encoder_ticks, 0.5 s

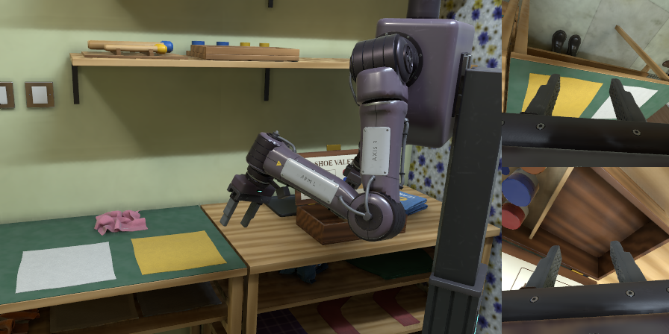R joints -49 37 11 126 -31 -52 51, 296 -326 132, 35 -8 -93, -7 99 -11, 60. L joints -13 17 0 124 -68 -85 56, 396 230 205, 38 16 -91, 30 91 28, 60. Torso joints 915. Base. Camera -199 1181 662, 49 -83 -27, -86 -51 4
1495,2469,2169,3479,1696,1458,2624,60,1894,2240,2044,3459,1271,1078,2681,60,915,0,0,2048

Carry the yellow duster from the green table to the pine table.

1751,2472,1895,3455,1661,1333,2490,60,1985,2355,1958,3368,1251,1203,2475,60,916,0,0,2048
